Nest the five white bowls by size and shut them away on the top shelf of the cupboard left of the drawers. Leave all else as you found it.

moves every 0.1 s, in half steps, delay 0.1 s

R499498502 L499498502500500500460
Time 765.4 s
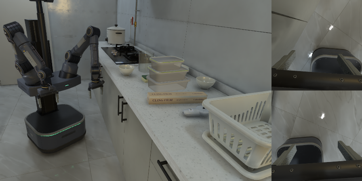C524 R355665542500600500433500426110e311542552 L422680617500600500433500425110e414550649

L490498497500500500460
L475500493500500500460
R498500499 L462500487500500500460
L453498484500500500460
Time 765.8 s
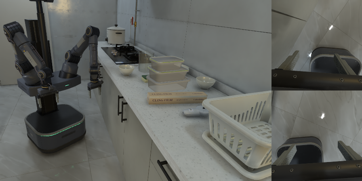C524 R355665542500600500433500426110e311542552 L419680616500600500433500425083e413549647

L453498484500500500460
L462500487500500500463
L477500493
L490498499
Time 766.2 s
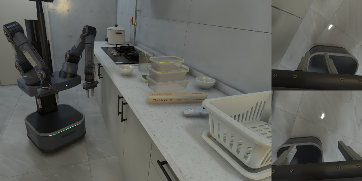C524 R355665542500600500433500426110e311542552 L410680613500600500433500425027e408548641

hold
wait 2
R499496502 L500496500
R499490502e500492500 L500490500e500492500
R500480500e502482499 L500482500e501484498
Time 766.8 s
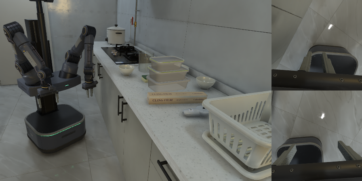C524 R355665542500600500433500426110e311542552 L410679613500600500433500425026e407548641

R500472500e502474499 L500474500e503474497
R499466502e502466499 L499466502e502468499
R499458502e500460500 L499458502e499460502
R500450500e495456503 L499450502e498454506
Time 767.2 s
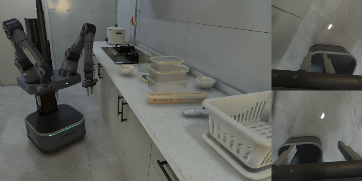C524 R355660542500600500433500426110e311536552 L410674613500600500433500425026e407542641

R500450500e493456502 L498450501e500454508
R498452501e496456501 L498450499e500456506
R498458501e500460500 L500458500e502460501
R499458502e502460499 L500460500e501460498
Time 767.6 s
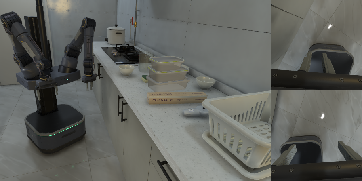C524 R355649542500600500433500426110e310527552 L410663613500600500433500425026e407532642

R499458502e502460499 L499460502e501460498
R499460502e502460499 L499460502e501460498
R499460502e501462498 L499458502e502460501
R499460502e501460498 L498458499e502460501
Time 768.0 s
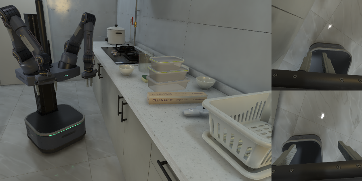C524 R355640542500600500433500426110e310518552 L410655613500600500433500425026e407523642

R498460499e502460499 L498460501e501462496
R498458499e502460501 L499460502e501460498
R499458502e500460500 L499460502e502462501
R499458502e501460498 L500458500e502460501
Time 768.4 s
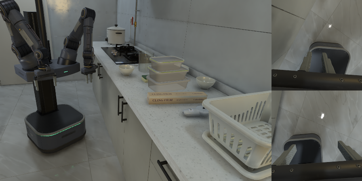C524 R355631542500600500433500426110e310509552 L410646613500600500433500425026e407515642

R499458502e501460498 L499458502e500460500
R500458500e501460498 L499458502e500460500
R499460502e502460499 L498460501e501462498
R498458501e502460499 L498458499e502460499
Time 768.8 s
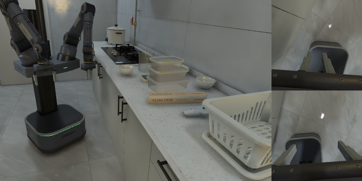C524 R355622542500600500433500426110e310500552 L410637613500600500433500425026e407506642

R498456501e502458501 L500458500e502460501
R499456502e500458500 L499456502e500458500
R499460502e501462498 L499460502e500460500
R498460501e501462498 L499460502e502462501
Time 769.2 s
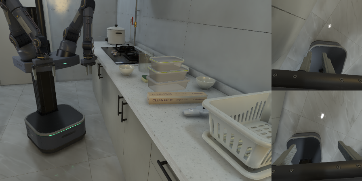C524 R355613542500600500433500426110e310491552 L410628613500600500433500425026e407497642

R500462500e502462499 L499462502e502462499
R499460502e502462499 L498460501e501462498
R499458502e502460499 L498460499e501460498
R498458501e501460498 L500458500e501460498
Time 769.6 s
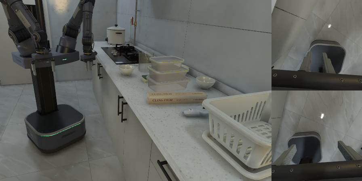C524 R355605542500600500433500426110e310483552 L410619613500600500433500425026e407488642

R500458500e502460499 L499458502e502460499
R499464502e505462497 L499462502e504462495
R499472502e510466495 L498472501e503468488
R498480501e507476496 L499480502e503478490
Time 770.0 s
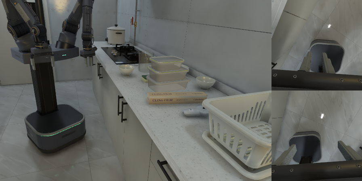C524 R355596542500600500433500426110e311474552 L410611613500600500433500425026e407479642

R500488500 L499488502e501490498
Le501498502
hold
R498496501
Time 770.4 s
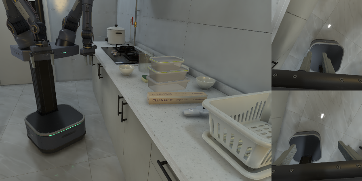C524 R355594542500600500433500426110e312471551 L410608613500600500433500425026e407477640

hold
hold
R499498502 B502499500
B510498501
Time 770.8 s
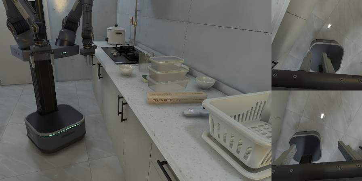C524 R355594542500600500433500426110e311471552 L410608613500600500433500425026e407477641

B520495501
B531492502
B540489503
B548488504
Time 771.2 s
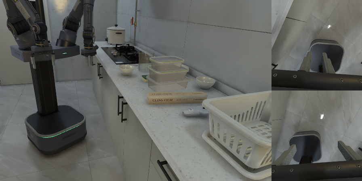C524 R360594535500600500433500426110e316471545 L414608607500600500434500425026e412477634

B554486504
B561485504
B563484504
B565483504
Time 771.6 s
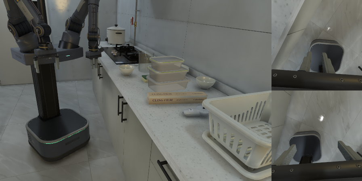C524 R374594516500600500434500425110e331471525 L428608588500600500435500424026e425477616

L498498501 B565483504
B563484504
B560485504
B553487504
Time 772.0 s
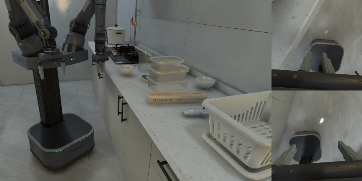C524 R392594492500600500435500424110e348471501 L445608565500600500436500424026e441477593

B546488504
B538490503
B528493502
B519495501
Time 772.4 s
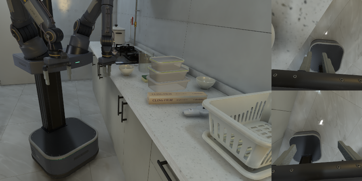C524 R405594475500600500436500423110e361470484 L458608548500600501436500423026e453476577

hold
hold
hold
hold
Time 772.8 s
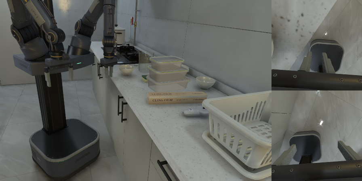C524 R408594472500600500436500423110e364470480 L460608545500600500437500423026e456476573

hold
hold
hold
L499476502500498500500
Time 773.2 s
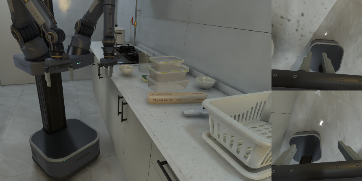C524 R408594472500600500436500423110e364471480 L460608545500600500437500423026e457477573

L503450503501496498500
L510426509502494499500
L520412516502494499500
L538408526503492497500
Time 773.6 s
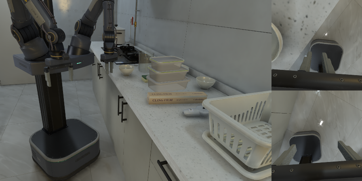C524 R408594472500600500436500423110e364471480 L461599546500600501438501421026e453471581

L553416534503492497500
L565428542505492497500
L576438547504492499500
L579444550504492499500
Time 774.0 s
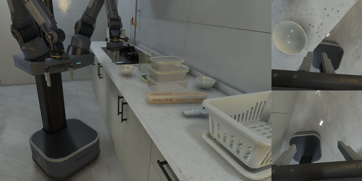C524 R408594472500600500436500423110e364471480 L472581552502600503443504418026e448464598

L577448549503492497500
L579446550503492497500
L581450550505492497500
L583454551505492497500
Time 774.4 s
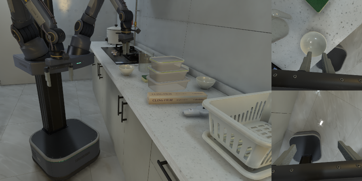C524 R408594472500600500436500423110e364471480 L489569563503600506448506415026e446463606

L584458554503492497500
L583464553503492497500
L586468554505492497500
L588474555505492497500
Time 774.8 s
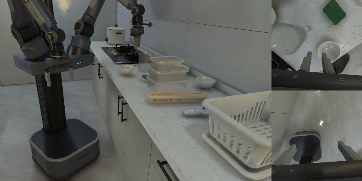C524 R408594472500600500436500423110e364471480 L507560574504600508454509412026e448464608

L590478555503492497500
L588484557503494497500
L590488557503494497500
L588492555503492497500
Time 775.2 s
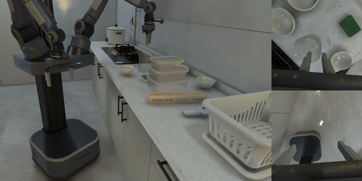C524 R408594472500600500436500423110e364471480 L527556586505599511459512410026e456469606

L588496555505492497500
L586510556505492497500
L581526552503492497500
L564552544505490497500
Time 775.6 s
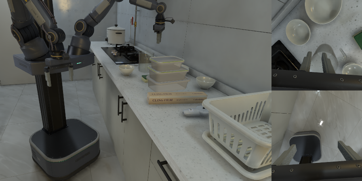C524 R408594472500600500436500423110e364471480 L547556598505599515464515408026e468480604

L546574530505490497500
L523574513503492497500
L508560507
L499532502501498498500
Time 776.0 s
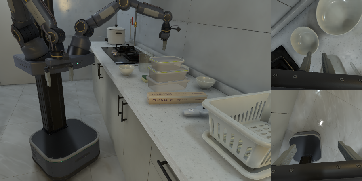C524 R408594472500600500436500423110e364471480 L558570606505598518471518406026e479493603

hold
hold
hold
hold
hold
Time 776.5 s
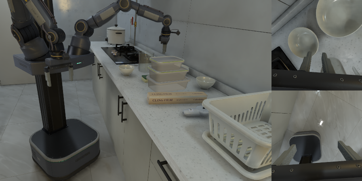C524 R408594472500600500436500423110e364471480 L558574606505598518471519406026e479494603

L494496498
L494494498
hold
hold
hold
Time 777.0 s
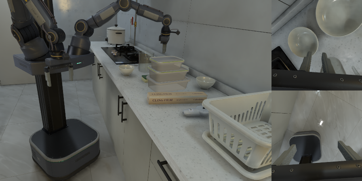C524 R408594472500600500436500423110e364471480 L557573606505598518471519406026e479494603

L497522503
L496546507
L495566509
L495570509501500498500
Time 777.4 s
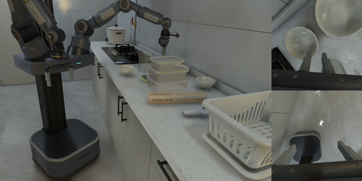C524 R408594472500600500436500423110e364471480 L557580607505598518471519406026e480495603

L498564508
L498548508
L500536506
L498530506500500500474
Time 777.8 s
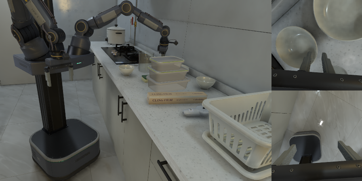C524 R408594472500600500436500423110e364471480 L557593608506598518472519406026e483500603

L499516504
L498506501
hold
hold
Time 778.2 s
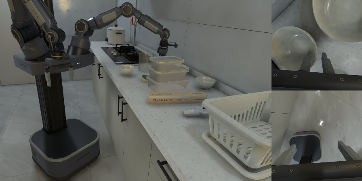C524 R408594472500600500436500423110e364471480 L557597609506598518472519406018e484503603

hold
hold
hold
hold
L498474499
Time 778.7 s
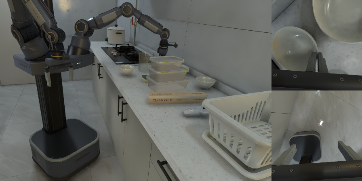C524 R408594472500600500436500423110e364471480 L558597609506598519472519406005e484503603

L498444499
L498412499501502498500
L499398496502506499500
L504414485502520499500
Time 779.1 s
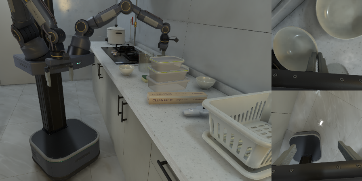C524 R408594472500600500436500423110e364471480 L558584609506598518471519406005e482498604

L511446476502532499500
L513476470502536499500
L513490468502536499500
L513496468502538499500
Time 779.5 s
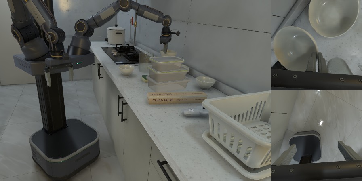C524 R408594472500600500436500423110e364471480 L560574603511598517450520416005e479494603

L513496468502540499500
L511498470502538499500
L511498468501536498500
L513496468501538498500
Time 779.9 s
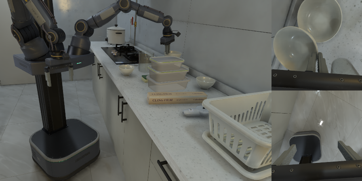C524 R408594472500600500436500423110e364471480 L564575597515598514428521434005e480495602

L513496468502538499500
L511496470503538497500
L511496468501538496500
L511496470501536498500
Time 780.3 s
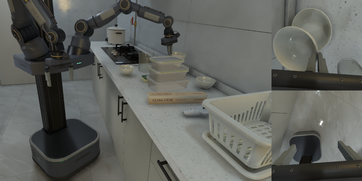C524 R408594472500600500436500423110e364471480 L567575590520598510412522458005e481497601

L511498470501536498500
L510496474501530496500
L506496481501522498500
L501496488501514498500
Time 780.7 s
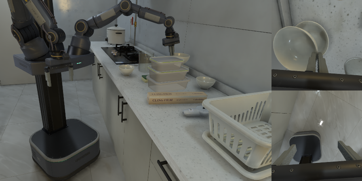C524 R408594472500600500436500423110e364470480 L570575584522597505405523480005e482499600

hold
hold
hold
L496516499
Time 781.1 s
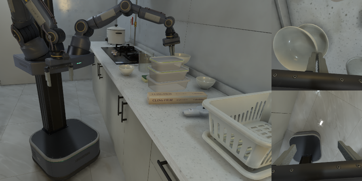C524 R408594472500600500436500423110e364470480 L570575583523597504404523484005e483500600

L492536498498498499500
L490552497
L488554497499498498500
L490546497
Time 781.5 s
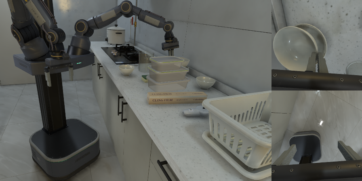C524 R408594472500600500436500423110e364471480 L569584582522597503404523483005e483501600

L494534498500498500500
L496526499
L498522499500500500510
L498512501501500498508
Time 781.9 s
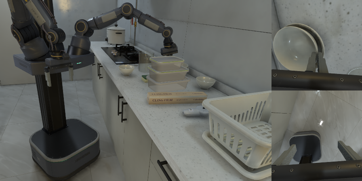C524 R408594472500600500436500423110e364470480 L568592582522598503404522482005e485505600

L498502501
hold
hold
hold
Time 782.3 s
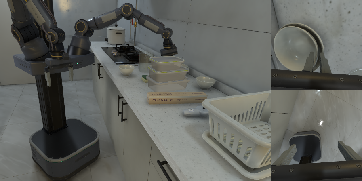C524 R408594472500600500436500423110e364470480 L568593582522597503404523482013e485505600

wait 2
L492476500
L484450497500500500513
L471426494500496500500
L454416487500490500500
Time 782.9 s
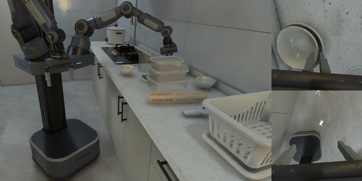C524 R408594472500600500436500423110e364471480 L567589582523597503404523482013e484502600

L431426478500482500500
L413442471500474500500
L405456468501468498500e444432492
L402462465501466498500
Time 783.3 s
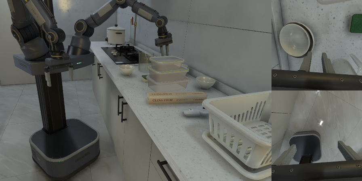C524 R408594472500600500436500423110e364471480 L554573577523597506408523470026e473485600

L400468465502468501500
L400474465502466501500
L398482464502466501500
L396490464502466501500
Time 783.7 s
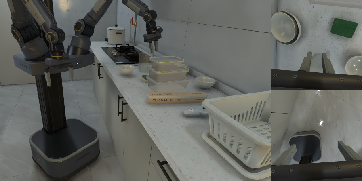C524 R408594472500600500436500423110e364471480 L533566569522597513418525448026e460473598

L394500463500464500500
L396510464500464500500
L398520464502466501500
L400526465502466501500
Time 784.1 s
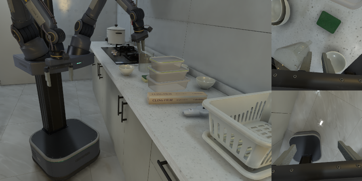C524 R408594472500600500436500423110e364471480 L510566561518597518435526429026e451466594

L402530465502468501500
L404530466502468501500
L417526472500472500500
L439518480500480500500
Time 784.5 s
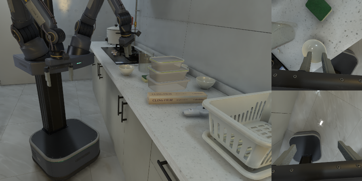C524 R408594472500600500436500423110e364471480 L489573553513596524454527415026e446465587

L465508490500490500500
hold
L499500502
L499500502
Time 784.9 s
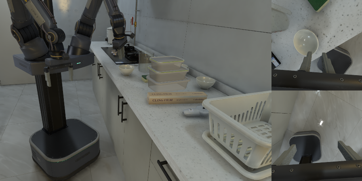C524 R408594472500600500436500423110e364471480 L481575550512596525462528412026e445465584

hold
hold
L499500502
L501500502
hold
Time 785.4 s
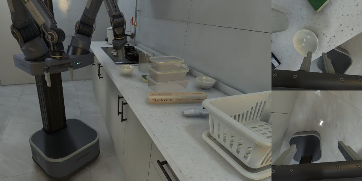C524 R408594472500600500436500423110e364471480 L481575550511596525462528412026e445465584

hold
hold
L498520506
L501544511
L502562513499498502500
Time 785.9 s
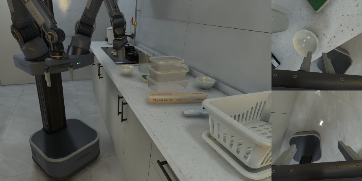C524 R408594472500600500436500423110e364471480 L481577550511596525462527412026e445466583

L502568513
L502558513500500500500
L503544511
L503534511
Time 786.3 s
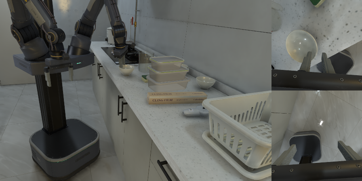C524 R408594472500600500436500423110e364471480 L482591553510596525462527411026e450471576

L502528509500500500474
L500518506
hold
L499500502
